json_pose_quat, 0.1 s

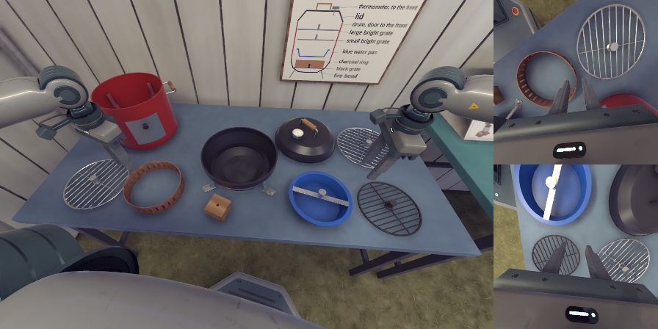R 570 -239 112, 1 0 -100, 99 15 1, 49. L 384 503 98, 0 0 -100, 18 98 0, 30. Camera 126 22 580, 59 17 -79, 28 -96 0
{"right": {"position": [0.570, -0.239, 0.112], "rotation": [0.002, 0.651, 0.759, 0.005], "gripper": 0.049}, "left": {"position": [0.384, 0.503, 0.098], "rotation": [0.000, -0.089, -0.996, -0.001], "gripper": 0.030}}

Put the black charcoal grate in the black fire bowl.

{"right": {"position": [0.541, -0.298, 0.100], "rotation": [0.000, 0.718, 0.696, 0.000]}, "left": {"position": [0.384, 0.503, 0.099]}}
